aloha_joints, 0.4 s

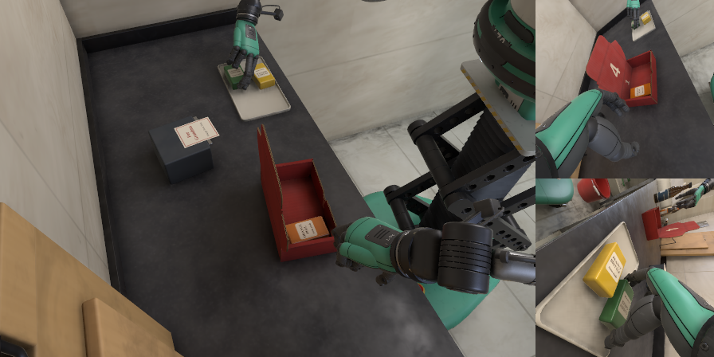R joints 43 42 -22 54 94 -78 -131, 582 -368 27, 52 11 -85, -22 98 0, 96, tips 15 -11 123, 24 104 125, 7 104 125, -10 40 66, -21 39 59. L joints 32 86 -32 111 108 -55 -43, 438 311 157, 0 0 -100, -53 85 0, 55, tips 15 -12 125, 24 -82 125, 7 -82 125, -10 -40 66, -21 -39 59. Torso joints 248. Base. Camera 632 571 743, -9 -61 -79, -99 15 0
[0.555, 1.500, -0.560, 1.943, 1.893, -0.962, -0.753, 0.57, 0.015, -0.012, 0.125, 0.024, -0.082, 0.125, 0.007, -0.082, 0.125, -0.010, -0.040, 0.066, -0.021, -0.039, 0.059, 0.754, 0.741, -0.379, 0.939, 1.638, -1.364, -2.286, 1.00, 0.015, -0.011, 0.123, 0.024, 0.104, 0.125, 0.007, 0.104, 0.125, -0.010, 0.040, 0.066, -0.021, 0.039, 0.059, 0.248, 0.000, 0.000, 0.000]

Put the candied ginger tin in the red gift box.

[0.555, 1.500, -0.560, 1.943, 1.893, -0.962, -0.753, 0.57, 0.015, -0.013, 0.125, 0.024, -0.082, 0.125, 0.007, -0.082, 0.125, -0.010, -0.040, 0.066, -0.022, -0.040, 0.059, 0.753, 0.742, -0.379, 0.941, 1.638, -1.364, -2.285, 0.83, 0.015, -0.003, 0.124, 0.024, 0.091, 0.125, 0.007, 0.091, 0.125, -0.010, 0.040, 0.066, -0.021, 0.039, 0.059, 0.248, 0.000, 0.000, 0.000]
